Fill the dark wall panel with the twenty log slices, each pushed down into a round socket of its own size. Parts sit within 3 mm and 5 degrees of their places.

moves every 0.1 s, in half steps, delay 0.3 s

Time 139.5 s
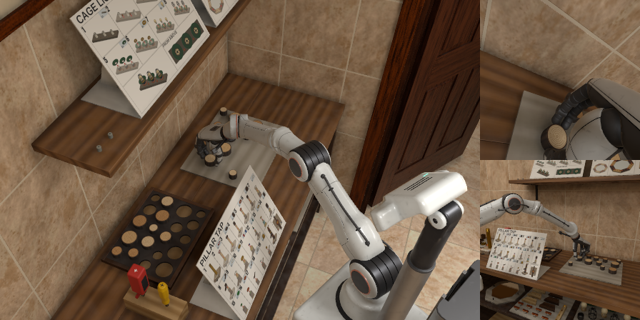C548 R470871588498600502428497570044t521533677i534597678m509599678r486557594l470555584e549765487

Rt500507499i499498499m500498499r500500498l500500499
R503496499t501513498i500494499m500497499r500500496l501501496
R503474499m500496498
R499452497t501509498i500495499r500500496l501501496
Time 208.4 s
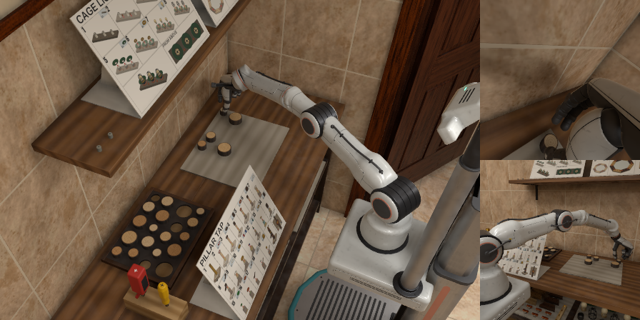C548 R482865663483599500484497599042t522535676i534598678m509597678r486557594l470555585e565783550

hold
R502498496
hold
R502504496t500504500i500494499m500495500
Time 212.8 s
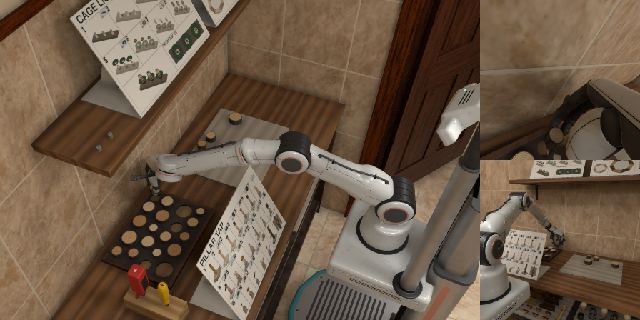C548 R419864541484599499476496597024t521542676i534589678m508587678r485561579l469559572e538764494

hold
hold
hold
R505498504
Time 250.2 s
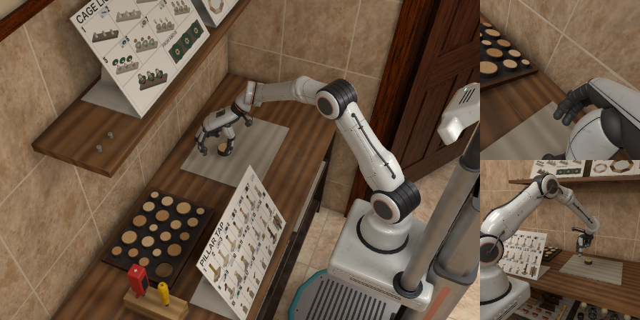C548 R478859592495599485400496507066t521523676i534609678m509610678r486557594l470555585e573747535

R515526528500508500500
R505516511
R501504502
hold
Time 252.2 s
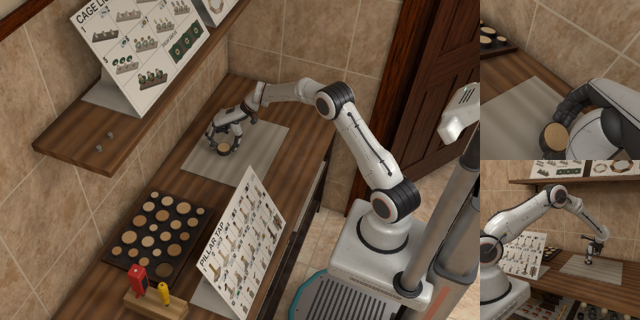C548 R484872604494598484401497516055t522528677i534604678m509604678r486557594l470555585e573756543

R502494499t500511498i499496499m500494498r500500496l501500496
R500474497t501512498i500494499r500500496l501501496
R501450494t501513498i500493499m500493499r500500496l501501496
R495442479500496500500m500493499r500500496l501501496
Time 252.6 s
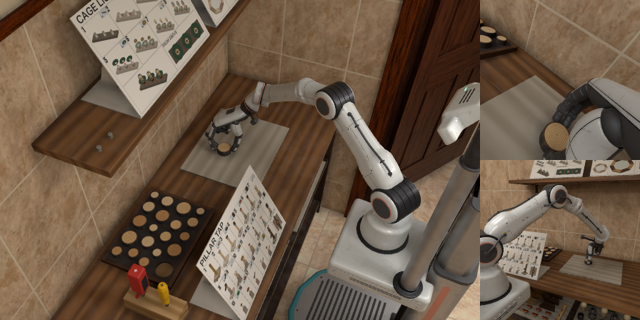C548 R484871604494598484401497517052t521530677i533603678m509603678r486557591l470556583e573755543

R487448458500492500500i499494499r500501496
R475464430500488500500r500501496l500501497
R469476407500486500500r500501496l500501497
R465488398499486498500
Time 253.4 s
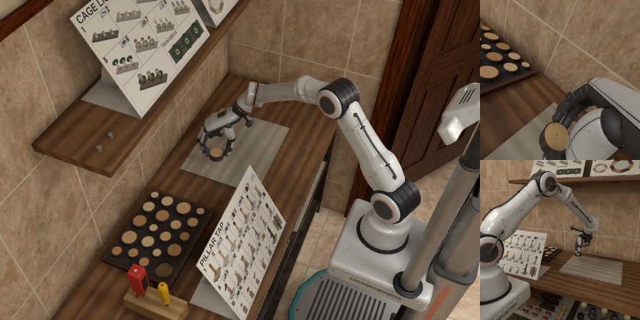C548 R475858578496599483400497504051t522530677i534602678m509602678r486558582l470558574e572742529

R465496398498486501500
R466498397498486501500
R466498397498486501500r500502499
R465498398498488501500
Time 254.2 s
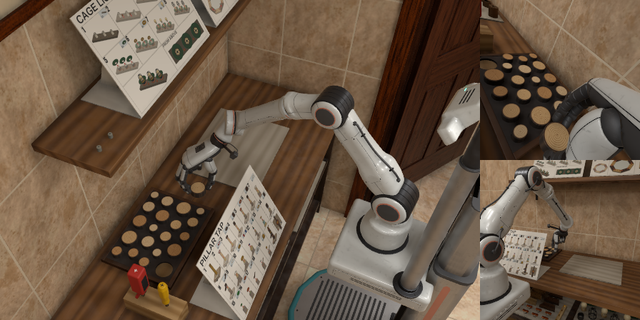C548 R460858536499599483401497485051t521530677i534602678m509602678r486561579l469560572e565737514

R465498398500486500500
R465498398498488501500
R466498397498486501500
R467498398498486501500
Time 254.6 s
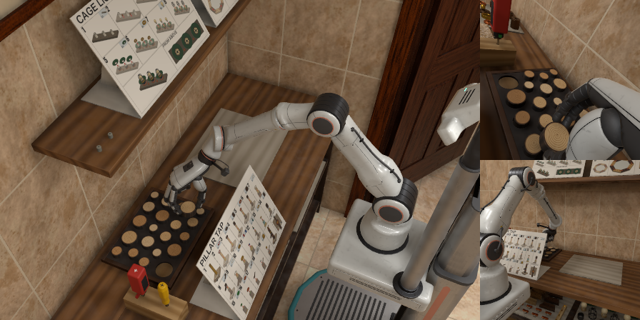C548 R451858511502599483404497473051t521530677i534602678m509602678r486561579l469560572e560737504

R466496399498488501500
R466498399498488501500
R468502403500486503500
R469508407500488503500
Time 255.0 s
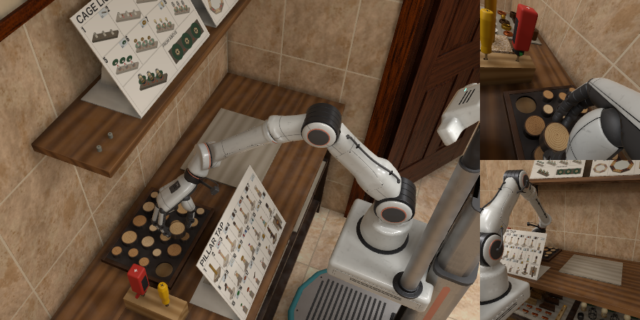C548 R443858488504598483407497463051t521530677i534602678m509602678r486561579l469560572e555740496

R473514421498490501500
R482522444498492501500
R491524470500494503500
R497516490
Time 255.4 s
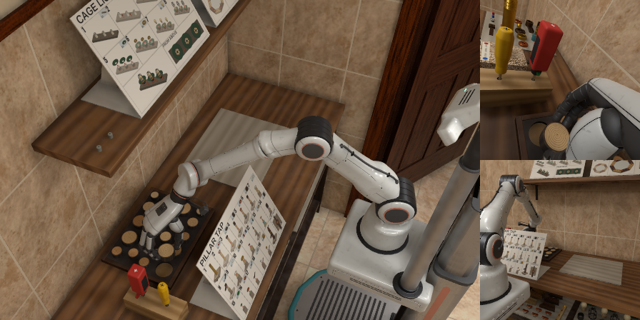C548 R437860470505599484411498455051t521530677i534602678m509602678r486561579l469560572e550744490

R500504500497500502500
hold
hold
hold
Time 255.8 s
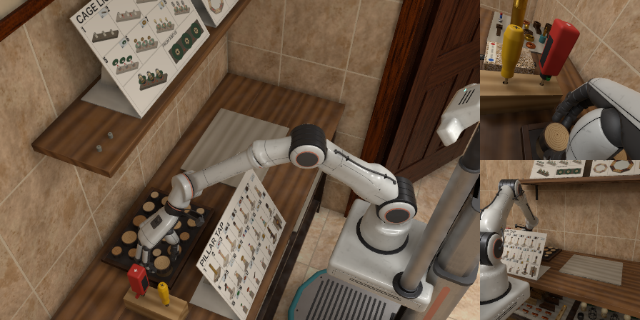C548 R435864464506599484412497452051t521530677i534602678m509602678r486561579l469560572e546749487

hold
R503496505
hold
hold
R504496502
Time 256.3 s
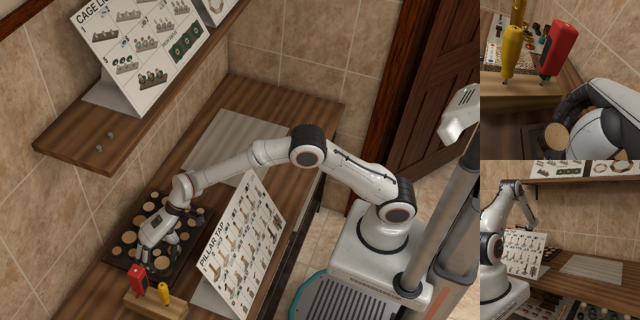C548 R435864464505598483412496452051t521530677i534602678m509602678r486561579l469560572e546749487

hold
hold
R503510500
R504520502
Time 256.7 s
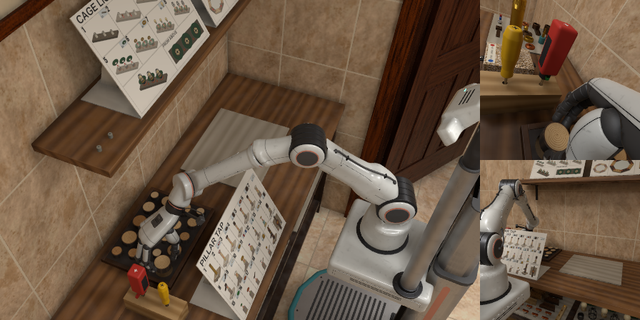C548 R435864464505598483412496452051t521530677i534602678m509602678r486561579l469560572e546748487

R504522502
R504514502
R503512500
R503514500
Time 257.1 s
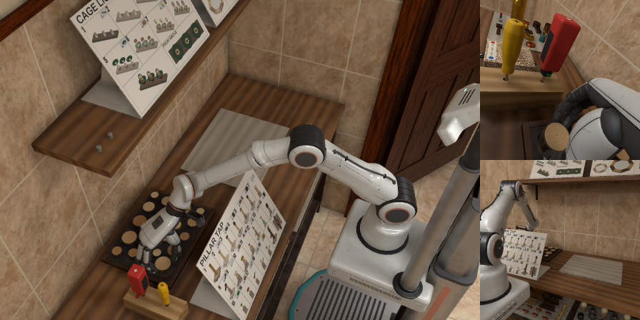C548 R435867464505598483412497452051t521530677i534602678m509602678r486561579l469560572e546750488

R503514500
R503510500
R501504502
hold
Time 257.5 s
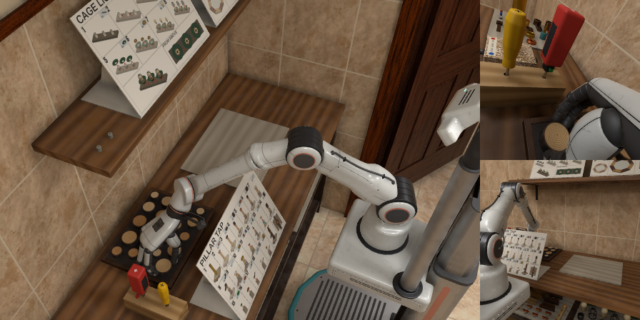C548 R435871464505598483412497452051t521530677i534602678m509602678r486561579l469560572e544751488

hold
Rt500509498i499496499m500495498
R503498500t500503500i500499500m500498500
R503496500t500499500i500501500m500501500
R503494500t500499500i500501500m500501500
Rt500498500i500502500m500502500
R503490500t500498500i500503500m500502500
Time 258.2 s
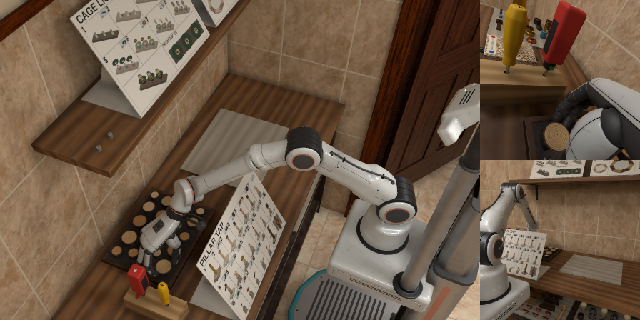C548 R435872464505598483412497452052t522529677i534602678m509602678r486561579l469560572e544752488

R503468500501500502500t500495500i500506500m500506500r500499502l500499502
R503444500504502502500t500493500i500507500m500508500r500500505l500500504
R505430504504506502500t500495500r500498505l500498505
R507426507503510500500i500503500r500497509l501497508
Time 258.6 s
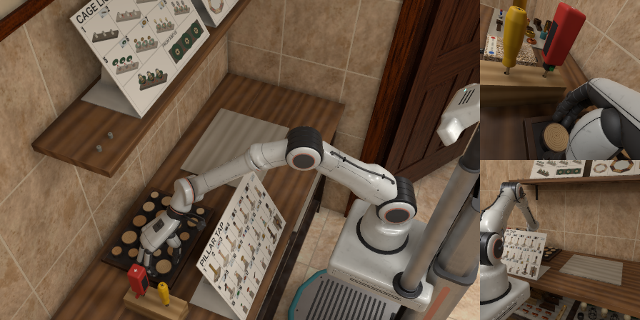C548 R435869464505598483412496452059t521526677i534606678m509606678r486561580l469559573e545750488

R514414520503512500500
R523406535506514501500r499501505l501500504
R534418559506516501500r500500503l501500502
R545438578506518501500r500500503l501500502
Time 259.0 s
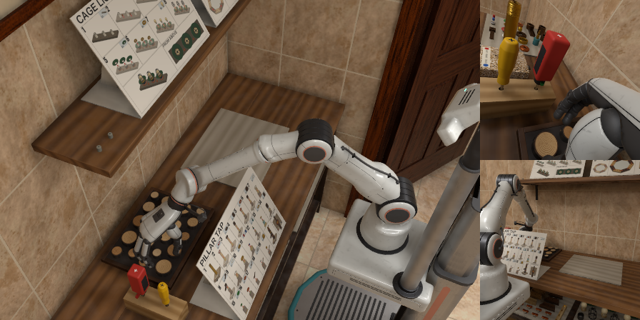C548 R436855466503599485410496457069t521521677i534611678m509612678r486558588l469557580e550743487

R552466591504516499500r500499502
R554484597504516499500r500499502l500499501
R555498598506516498500l500499501
R556500600507516500500
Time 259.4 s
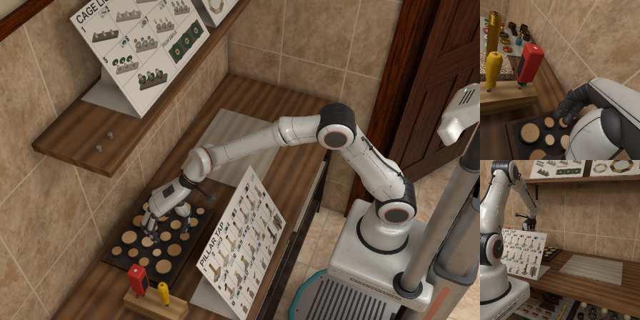C548 R445839482498599489405495470070t521521677i534612678m509612678r486558593l470556584e566729489

R558500599507516500500
R556500600506518498500
R555500598506518498500
R555502598506516498500
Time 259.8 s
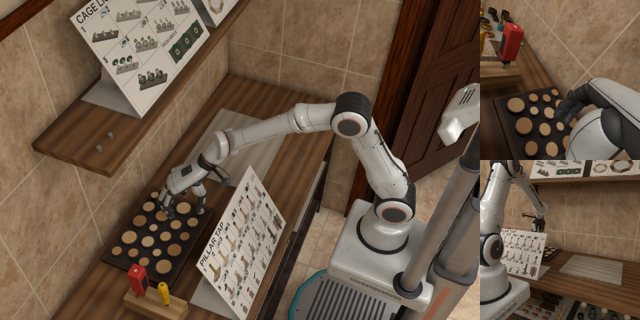C548 R456838504496600493402495483070t521521677i534612678m509612678r486557594l470555585e576723493

R552502591506516498500
R545502581506514498500
R536500565506510498500
R527500545505508497500
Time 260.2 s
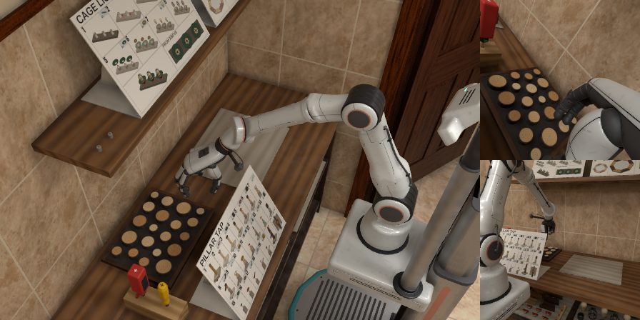C548 R467839524496600497400495495070t521521677i534612678m509612678r486557594l470555585e582721497

R516500523503504498500
hold
hold
hold
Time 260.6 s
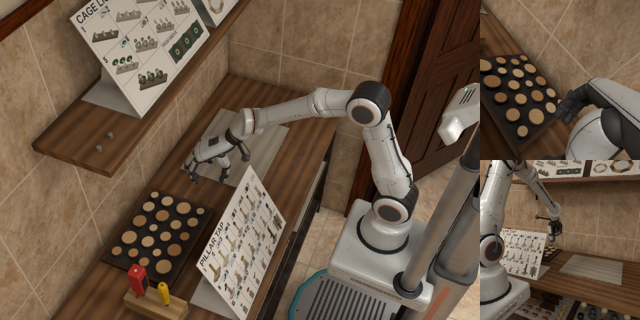C548 R472839535496600499400496501070t521521677i534612678m509612678r486557594l470555585e585720498

hold
hold
R502500499
hold
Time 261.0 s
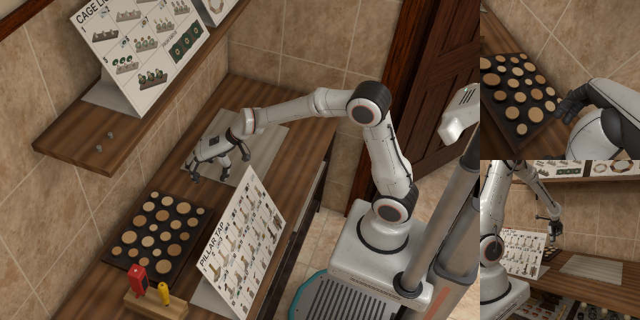C548 R473839535497600500400497501070t521521677i534612678m509612678r486557594l470555585e585720498

hold
hold
hold
hold
hold
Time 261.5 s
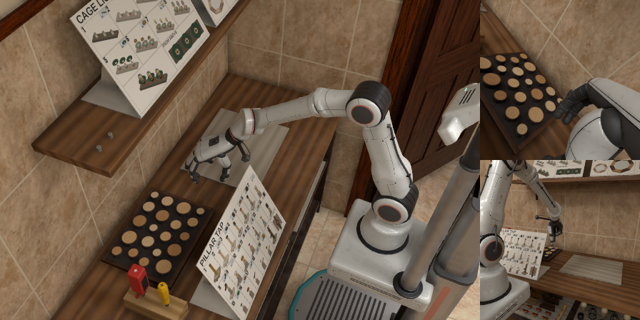C548 R473839535497600500400497501070t521521677i534612678m509612678r486557594l470555585e585720498

hold
hold
hold
hold
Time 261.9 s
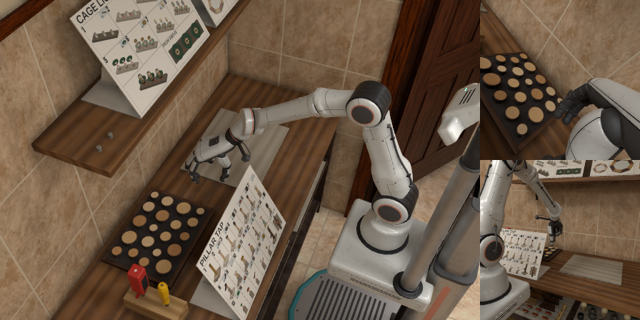C548 R473839535497600500400497501070t521521677i534612678m509612678r486557594l470555585e585720498

hold
hold
hold
hold
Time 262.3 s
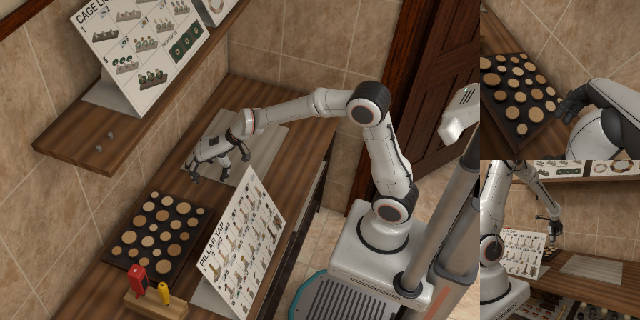C548 R473839535497600500400497501070t521521677i534612678m509612678r486557594l470555585e585720498

done
